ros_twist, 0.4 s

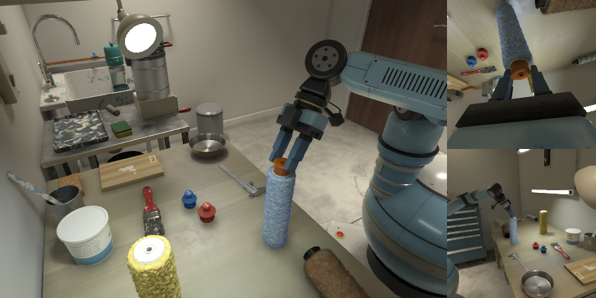R 554 483 255, 28 46 -84, -73 68 13, 39. Camera 522 1000 605, 27 -81 -53, -95 -30 -2

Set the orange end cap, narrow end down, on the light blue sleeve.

twist: {linear: {x: 0.001, y: 0.000, z: 0.000}, angular: {x: 0.00, y: 0.00, z: 0.00}}
gripper: {position: 0.050}
